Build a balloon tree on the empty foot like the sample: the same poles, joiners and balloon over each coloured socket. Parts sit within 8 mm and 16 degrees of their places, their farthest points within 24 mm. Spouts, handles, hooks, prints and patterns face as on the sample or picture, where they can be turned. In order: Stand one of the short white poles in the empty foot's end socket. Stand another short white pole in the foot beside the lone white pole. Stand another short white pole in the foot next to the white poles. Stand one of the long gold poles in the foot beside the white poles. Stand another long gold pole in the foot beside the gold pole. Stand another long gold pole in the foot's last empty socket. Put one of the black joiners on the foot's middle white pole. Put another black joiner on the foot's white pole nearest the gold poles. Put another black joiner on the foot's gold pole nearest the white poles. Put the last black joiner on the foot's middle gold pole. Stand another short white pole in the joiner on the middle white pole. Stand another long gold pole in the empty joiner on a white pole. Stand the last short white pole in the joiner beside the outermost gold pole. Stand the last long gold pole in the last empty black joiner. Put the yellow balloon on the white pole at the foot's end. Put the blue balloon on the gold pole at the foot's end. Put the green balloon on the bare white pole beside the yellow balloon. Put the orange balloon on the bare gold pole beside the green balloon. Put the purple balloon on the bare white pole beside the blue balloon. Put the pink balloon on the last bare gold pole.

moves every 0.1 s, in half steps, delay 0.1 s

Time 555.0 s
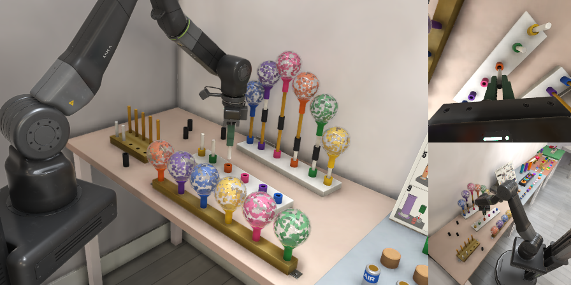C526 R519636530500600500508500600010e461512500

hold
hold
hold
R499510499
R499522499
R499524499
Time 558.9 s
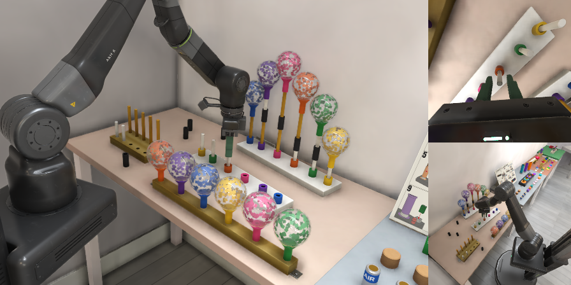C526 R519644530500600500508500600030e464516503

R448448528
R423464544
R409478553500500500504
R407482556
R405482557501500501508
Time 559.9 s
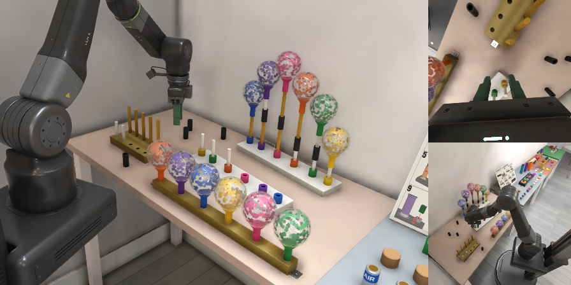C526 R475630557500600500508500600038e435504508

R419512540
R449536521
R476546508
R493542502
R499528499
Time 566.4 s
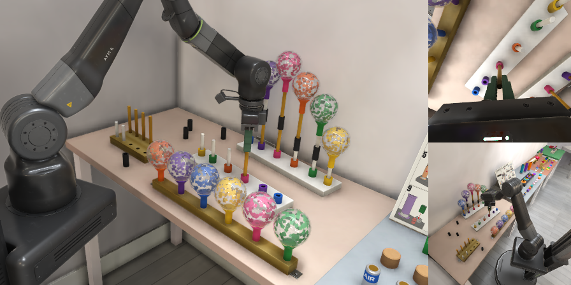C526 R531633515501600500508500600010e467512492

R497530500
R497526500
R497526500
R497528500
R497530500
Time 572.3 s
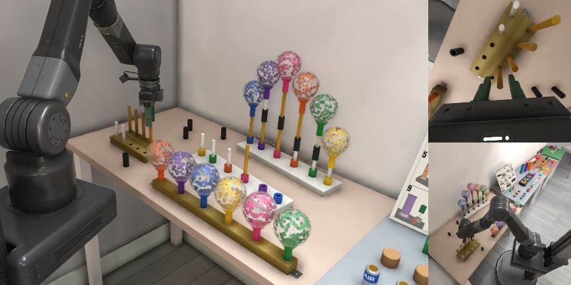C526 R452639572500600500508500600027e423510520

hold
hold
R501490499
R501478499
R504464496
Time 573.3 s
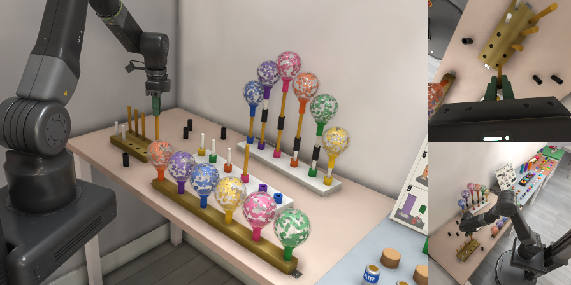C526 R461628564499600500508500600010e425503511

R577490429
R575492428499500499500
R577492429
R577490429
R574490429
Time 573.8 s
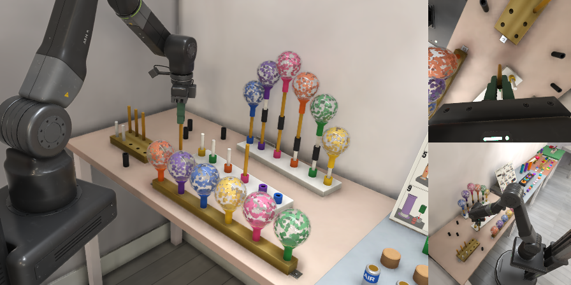C526 R482626545499600500508500600010e436500502

R574492429
R576492431
R576492431
R576492431
R576492431
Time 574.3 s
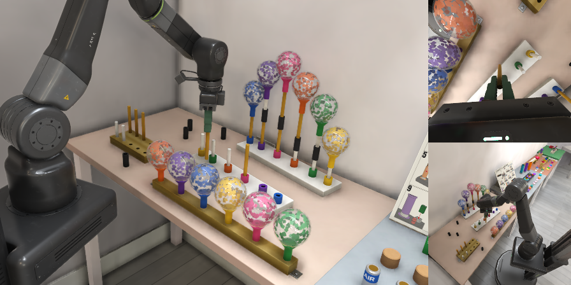C526 R504624526499600500508500600010e446500493

R577490432
R579490433
R580492438
R583492443
R582492453
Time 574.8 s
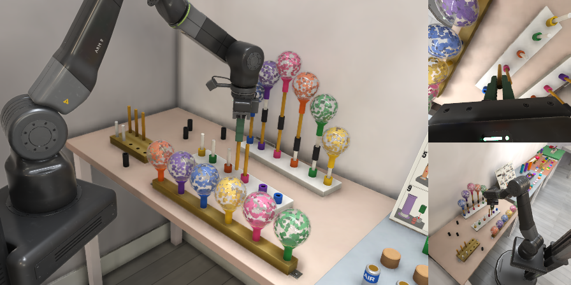C526 R526622508499600500508500600010e458503486

R577496462
R561502471
R536512484
R514512494
R504504498
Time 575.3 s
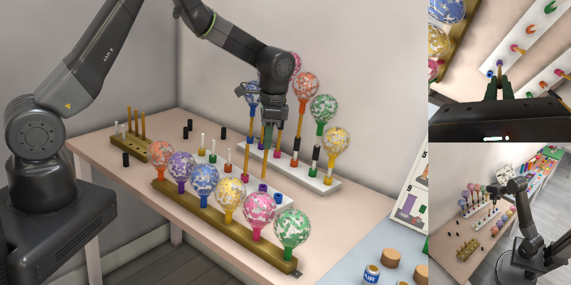C526 R543624500499600500508500600010e470510483

hold
hold
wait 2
R494498500
hold
hold
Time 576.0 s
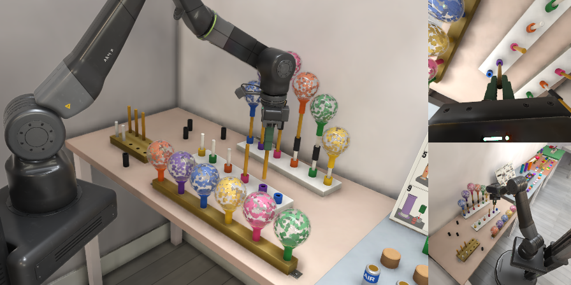C526 R543624500500600500508500600010e470510483

hold
R499512499
R499524499
R499526499
R499520499
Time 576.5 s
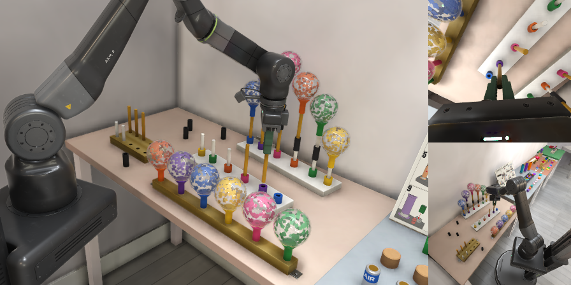C526 R543628500500600500508500600010e472512483

R496516499
R496512499
R497514500
R499520499
R499528499
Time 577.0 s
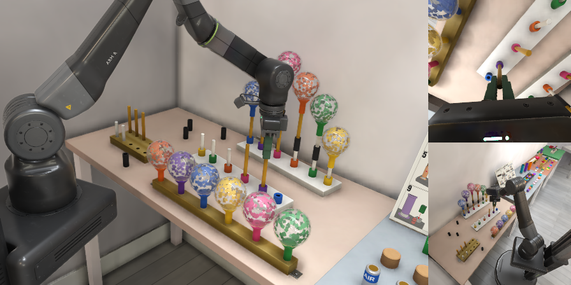C526 R543631500500600500508500600010e473513484

R497536500
R497532500
R497532500
R497530500
R497528500
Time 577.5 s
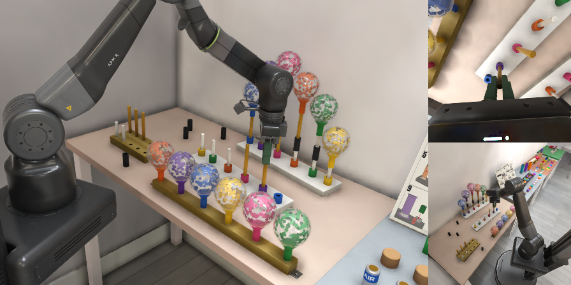C526 R543635500500600500508500600010e475515485

R497526500
R497528500
R497530500
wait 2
R497522500
R497514500
R497506500
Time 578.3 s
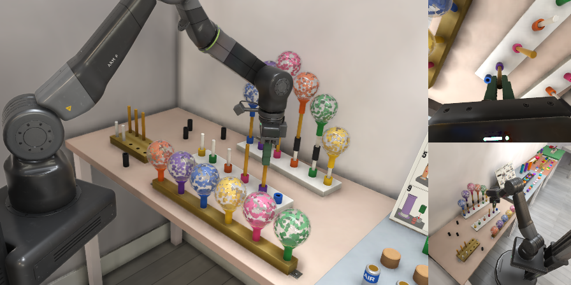C526 R543636500500600500508500600010e476516485

R497498500
R497496500
hold
hold
R497496500500500500520
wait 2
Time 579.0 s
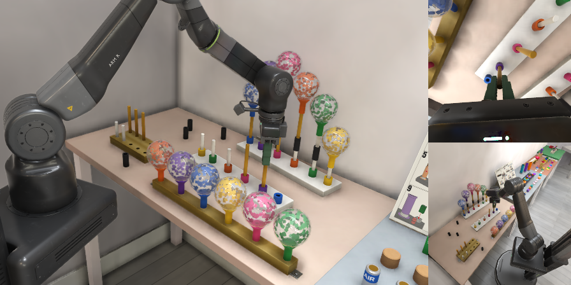C526 R543636500500600500508500600010e475515485

hold
hold
R497498497
R497490497
R499474499
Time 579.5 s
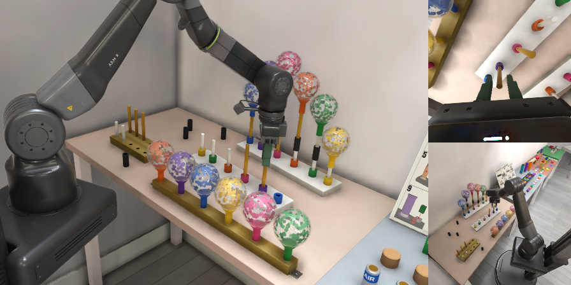C526 R543635500500600500508500600030e475515485

R490458505
R477446514
R455448532
R433466553
R417484565
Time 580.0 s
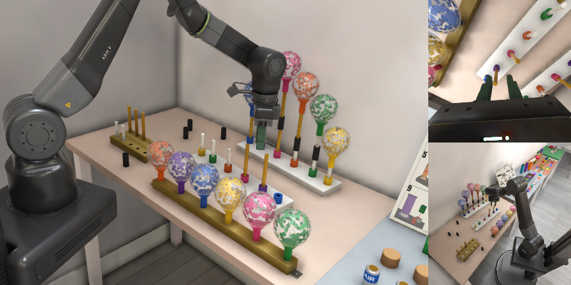C526 R536624505500600500508500600030e467509484

R414494568
R416498567500500500503
R414502566
R413504567
R414502568
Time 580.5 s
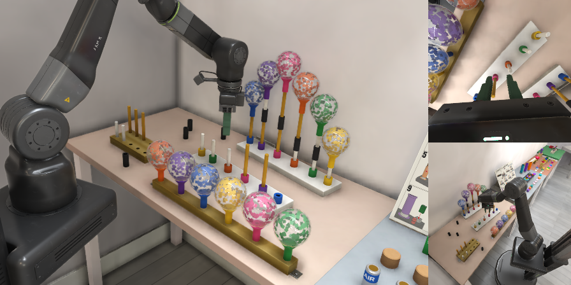C526 R513623524500600499508501600031e453503491

R414502568
R416504567
R416504567501500501503
R414504566
R416504567
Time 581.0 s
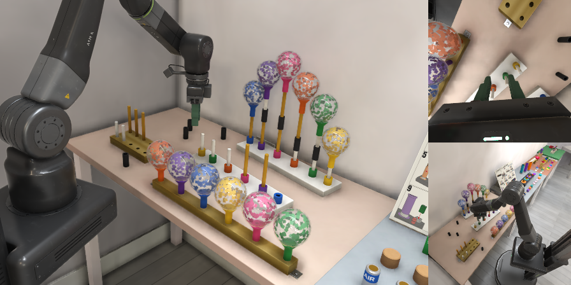C526 R490624543500600499508501600036e441501499

R414504568
R414504568
R416504567
R417506565501500501503
R416508567
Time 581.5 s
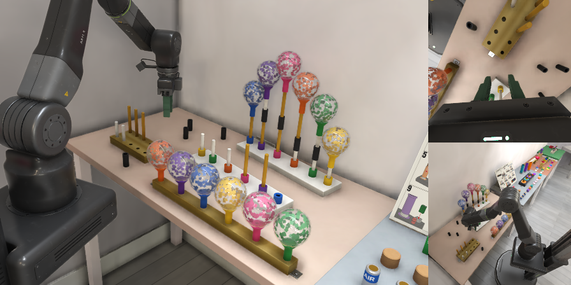C526 R466626562500600500508500600036e429502508

R416508567
R416512564
R432524549
R460544526
R484550509
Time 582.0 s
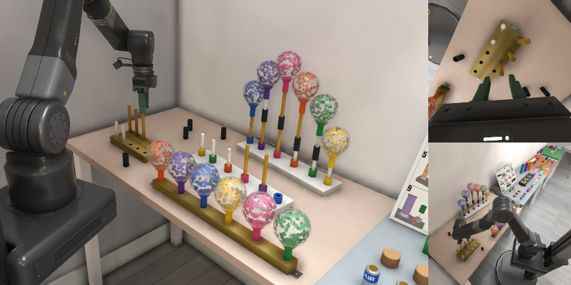C526 R446631579500600500508500600039e419507517

R496542502
R500526497
hold
R501500499
hold
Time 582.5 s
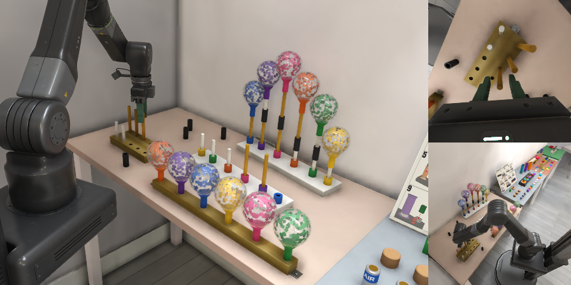C526 R444639579500600500508500600039e418512523

hold
hold
hold
R503498497
hold
hold
hold
R500498497500500500461
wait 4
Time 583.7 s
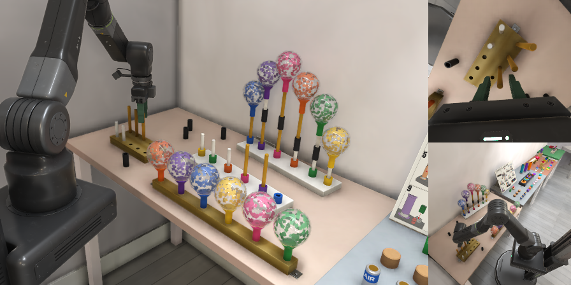C526 R445639579499600500508500600039e419511523

hold
hold
hold
R499492499
R499478499
R504462496
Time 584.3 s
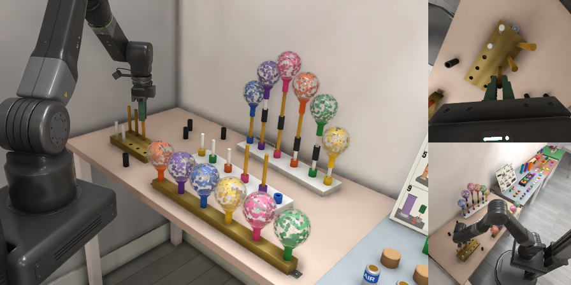C526 R445639579499600500508500600010e419511523

R511450488
R528454472
R554468446
R571480430
R575486425500500497500
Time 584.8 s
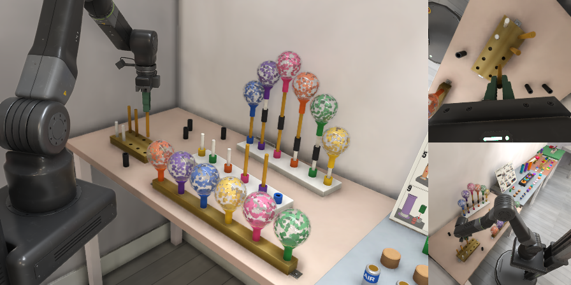C526 R451628573499600500508500600010e421505514

R575488425
R575490425
R575494425
R574494427
R572494425
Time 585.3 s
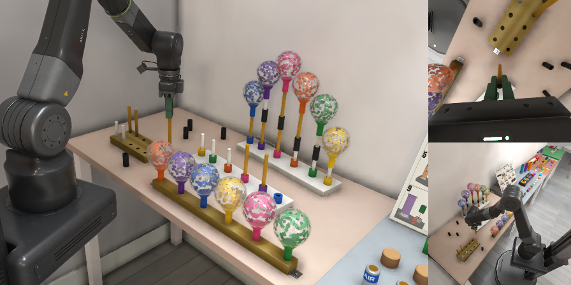C526 R470626555500600500508500600010e431500503

R575494425
R575492425
R574492427
R574494427
R574494427
